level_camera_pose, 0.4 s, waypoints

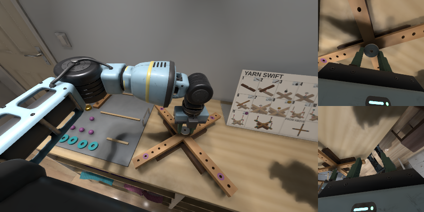R 447 264 90, -29 94 -16, 50 1 -86, 56. L 112 380 260, 0 100 1, 100 0 0, 41. Base. Head 14 43. Camera 493, 0 68 73, 100 0 0
R612566272471594484550501414056 L528595315500600501600500500041 B500500500 E500500

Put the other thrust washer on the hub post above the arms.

R612566273 L528598315500600502600500500031 E499499
